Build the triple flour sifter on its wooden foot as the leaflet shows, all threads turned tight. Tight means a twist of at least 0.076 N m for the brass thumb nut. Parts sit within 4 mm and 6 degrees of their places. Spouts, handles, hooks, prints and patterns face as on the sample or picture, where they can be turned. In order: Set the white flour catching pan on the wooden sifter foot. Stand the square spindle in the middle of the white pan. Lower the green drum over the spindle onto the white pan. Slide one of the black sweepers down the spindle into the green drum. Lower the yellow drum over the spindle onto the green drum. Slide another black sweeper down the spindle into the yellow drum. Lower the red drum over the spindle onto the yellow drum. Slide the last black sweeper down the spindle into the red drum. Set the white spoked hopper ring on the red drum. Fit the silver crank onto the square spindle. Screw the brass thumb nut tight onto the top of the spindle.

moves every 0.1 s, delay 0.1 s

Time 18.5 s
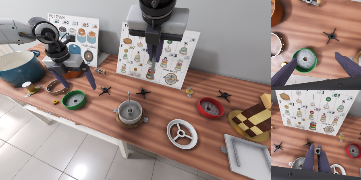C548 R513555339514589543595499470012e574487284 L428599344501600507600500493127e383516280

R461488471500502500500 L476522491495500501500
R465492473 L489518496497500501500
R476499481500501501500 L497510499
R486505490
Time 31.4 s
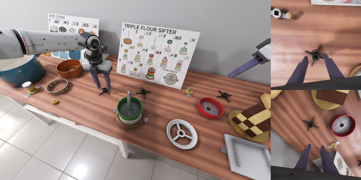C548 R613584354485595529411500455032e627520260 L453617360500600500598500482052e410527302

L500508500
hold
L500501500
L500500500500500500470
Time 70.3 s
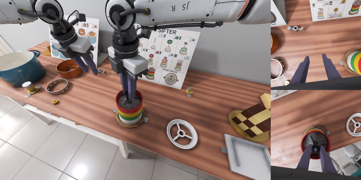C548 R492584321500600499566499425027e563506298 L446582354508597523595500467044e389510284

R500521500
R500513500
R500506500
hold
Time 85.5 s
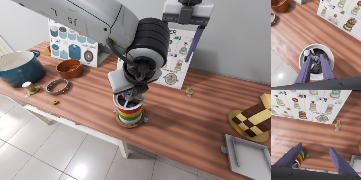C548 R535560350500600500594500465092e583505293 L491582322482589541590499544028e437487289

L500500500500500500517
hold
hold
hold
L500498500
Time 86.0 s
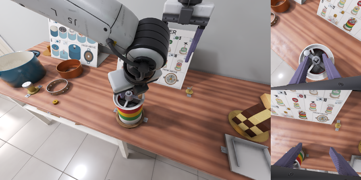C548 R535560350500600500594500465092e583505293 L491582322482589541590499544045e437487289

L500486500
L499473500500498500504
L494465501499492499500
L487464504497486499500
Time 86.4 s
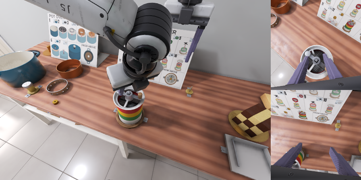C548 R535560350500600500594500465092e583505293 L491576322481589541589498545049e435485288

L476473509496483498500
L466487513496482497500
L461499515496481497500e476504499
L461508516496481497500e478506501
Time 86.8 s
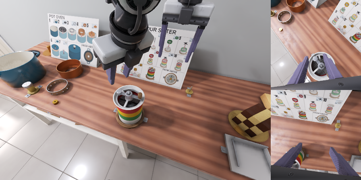C548 R535560350500600500594500465092e583505293 L481564325476592531576498564049e427483285

L461513515497482497500
L461516515497482497500
L462517514498482497500
L462517513498482497500
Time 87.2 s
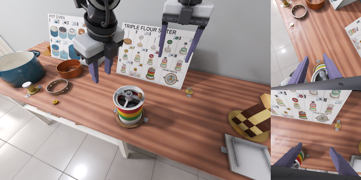C548 R535560350500600500594500465092e583505293 L464569332474595519555499583049e416488286

L462518511498482496500
L462518510498481496500
L462518509499481496500e473520498
L461517507499482496500e471523497
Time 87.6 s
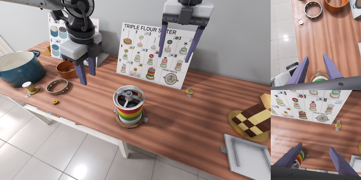C548 R535560350500600500594500465092e583505293 L447577337476597508530499595049e406494286

L460517505499482496500e469526495
L461517504500482496500e471523493
L461518503500482496500e473520490
L461518502500482496500e473523488
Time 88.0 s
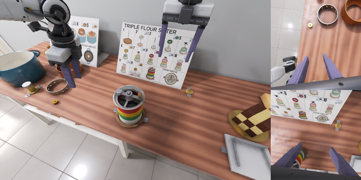C548 R535560350500600500594500465092e583505293 L430584339481598501502500600049e393505284

L461518500501482495500e473523485
L460517499501482495500
L461517499501482496500
L462519499501482496500e480521483
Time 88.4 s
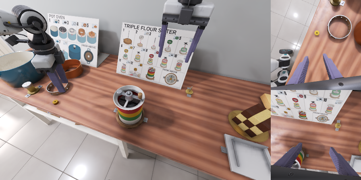C548 R535560350500600500594500465092e583505293 L413592339489599497475500597049e381514277

L463521498502482496500e481523483
L464523498502481496500
L469525499502483497500
L475526500502485498500
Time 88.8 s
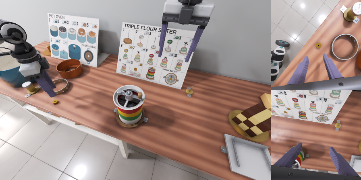C548 R535560350500600500594500465092e583505293 L397601338496600497449500586049e374522270

L485522500502489498500
L493515500502493499500
L499507500501496500500
hold
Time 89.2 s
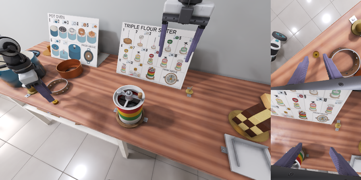C548 R535560350500600500594500465092e583505293 L389611338500600500435500576049e371527267

hold
L500500501
hold
L500502500
L500509500
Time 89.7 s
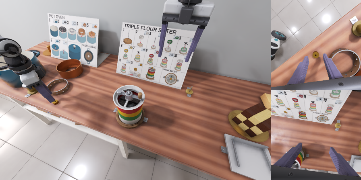C548 R535560350500600500594500465092e583505293 L389611338500600500434500575049e371527267

L500516500
L500520500
L500519501
L500515500
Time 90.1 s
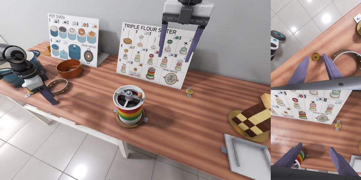C548 R535560350500600500594500465092e583505293 L389618338500600499434500575049e371529268

L500509500
L500504500e498506497
Le498505497
hold
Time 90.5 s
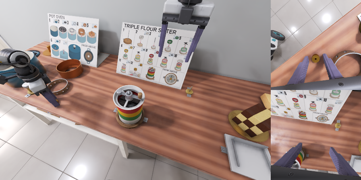C548 R535560350500600500594500465092e583505293 L389622338500600500434500575049e372531269

L500500500500501499472
hold
L500500500500500500500
hold
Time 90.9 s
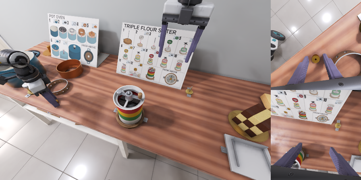C548 R535560350500600500594500465092e583505293 L389622338500600500435500576049e371532269

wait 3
L500500500500500500495
hold
hold
L501489500500497500500
L504477499500494500500
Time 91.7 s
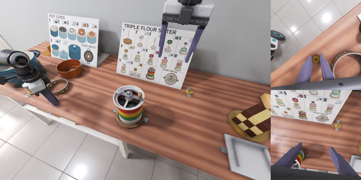C548 R535560350500600500594500465092e583505293 L389622338500600500434500576025e371532269

L512469495500490500500
L520467491500485500500
L526469488500482500500
L531473486500482500500e500489497
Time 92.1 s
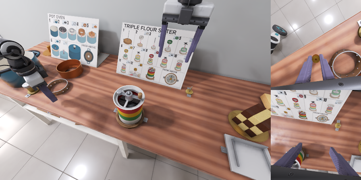C548 R535560350500600500594500465092e583505293 L394610336500600500424500565025e370528266

L534477485499482500500e502488500
L535478485499482499500
L535479485499482499500
L536480485500482499500
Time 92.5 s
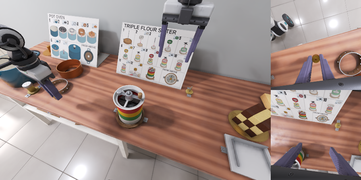C548 R535560350500600500594500465092e583505293 L408599330500600500409500542025e370524265

L537481485500482500500
L537481486499482500500
L537481488499481499500e512483512
L537481490500481499500
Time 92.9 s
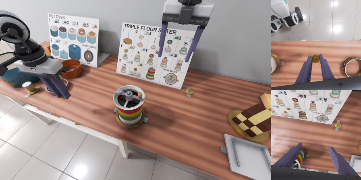C548 R535560350500600500594500465092e583505293 L424590324500600500401500516025e373520269

L538481491500482500500
L539481492500482500500
L539480494500482499500
L539481495500482499500
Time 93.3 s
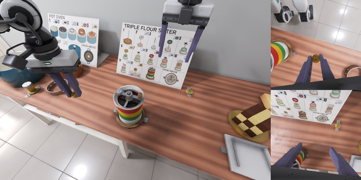C548 R535560350500600500594500465092e583505293 L441582320499600500401500488025e381512275

L539481497499482499500e527478515
L539481499500482500500
L539481500500482500500
L540481501500482499500
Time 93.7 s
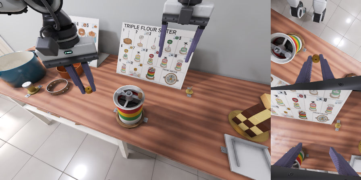C548 R535560350500600500594500465092e583505293 L458574319500600500408500462025e392502282

L540483502500482499500
L540485502500482499500
L542489502500482500500
L541495503500482500500
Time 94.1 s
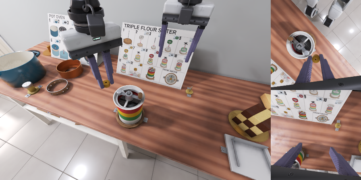C548 R535560350500600500594500465092e583505293 L475566319500600500421500438025e407495288

L535507503501483499500
L525517502501485499500
L513519501500490499500
L505514500500494500500
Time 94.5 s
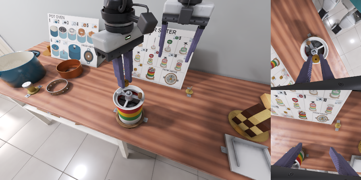C548 R535560350500600500594500465092e583505293 L490569320500600500439500420025e421493292

L501508500500497500500
Le501497498
hold
hold
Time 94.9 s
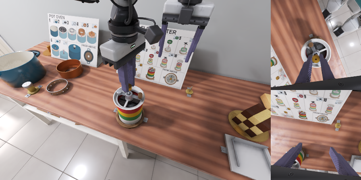C548 R535560350500600500594500465092e583505293 L492573321500600500444500417025e423494293

L500505499500500499500
L500510499
L500510500
L500508501
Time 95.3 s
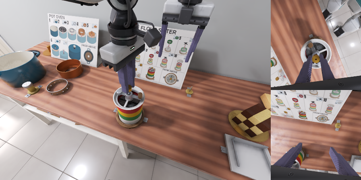C548 R535560350500600500594500465092e583505293 L492575320501600500444501417025e422494293

L500504500
hold
hold
L500500500
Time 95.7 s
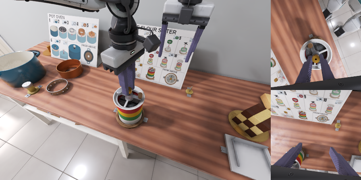C548 R535560350500600500594500465092e583505293 L492577320501600500444501417025e422495293

hold
L500503500499500500500
L500505500499503500492
L500504500500522500500
L500501500500542500500
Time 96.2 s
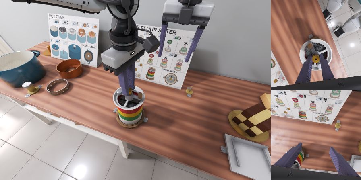C548 R535560350500600500594500465092e583505293 L492578320501600499443500418025e422496294

L500500500500551500500
L500500500500552499500
L499500500500553499504
L499500500500553500500
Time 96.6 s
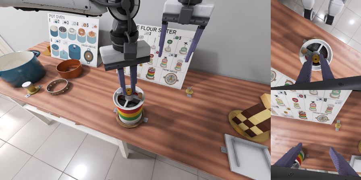C548 R535560350500600500594500465092e583505293 L492578320501600499403500474024e421501297

L499500500500553500500e499509504
L499500500500552500500
L499500500500552500500
L499500500500553499500
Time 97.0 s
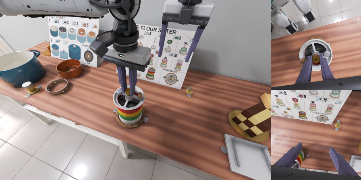C548 R535560350500600500594500465092e583505293 L492578320500600499414500551024e420506299

L499500500500553500500
L499500500500553500500
L499500500500553500500e500507503
L499500500500553500500
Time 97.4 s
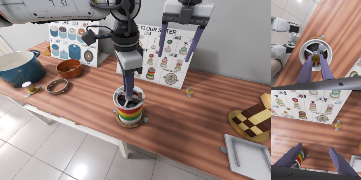C548 R535560350500600500594500465092e583505293 L491578320499600499476501597024e419511301

L499500500500553500500
L499500500500553500500
L499500500500553500500
L499500500500553500500e499505501
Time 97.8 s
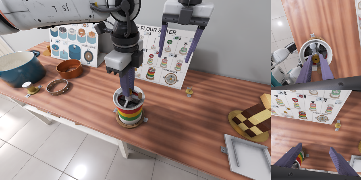C548 R535560350500600500594500465092e583505293 L491579320499600500552500585024e419515302

L499500500501553500500
L499500500501553500500
L499500500500553500500
L499500500500553500500
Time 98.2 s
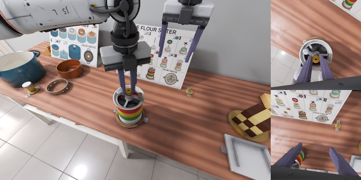C548 R535560350500600500594500465092e583505293 L492578321500600501597500523024e419518303

L499500500500553500500
L499500500500553500500e500504501
L499500500500553500500
L499500500500549500510
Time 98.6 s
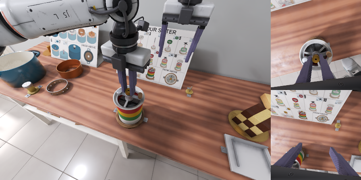C548 R535560350500600500594500465092e583505293 L492579321501600501584500446024e418521304

L499500500500530500500
hold
hold
L500500500500500500500
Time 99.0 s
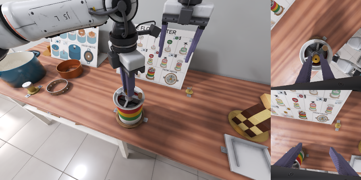C548 R535560350500600500594500465092e583505293 L491579321501600501551500414034e418523304

hold
hold
hold
hold
L500500500500478500500
